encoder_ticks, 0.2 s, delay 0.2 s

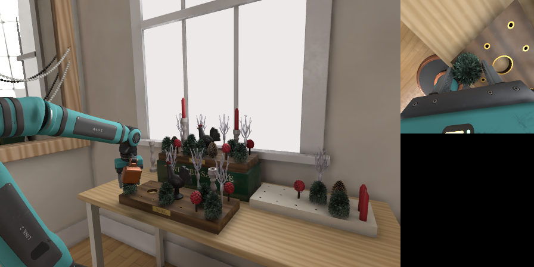R joints -17 -26 133 8 67 127, 379 129 88, 7 16 -98, 92 -39 0, 65. Camera -162 -694 445, 78 60 -15, 61 -79 -2
1853,1751,3560,2143,2810,3493,65

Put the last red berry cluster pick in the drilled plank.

1852,1747,3552,2142,2821,3496,65
